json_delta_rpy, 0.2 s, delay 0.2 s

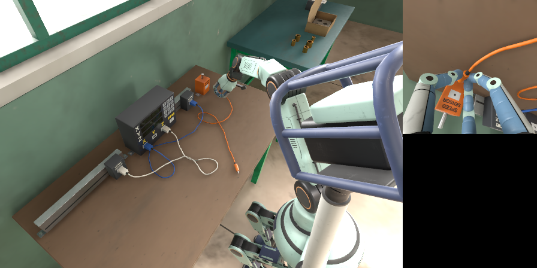R 571 -357 33, 45 -2 -89, 3 100 -1, 6, tips 0 -23 144, 4 0 145, -6 0 145. Base. Camera 92 557 885, 35 -55 -76, -84 -55 1

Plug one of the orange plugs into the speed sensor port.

{"arm": {"grip": 0.16}}
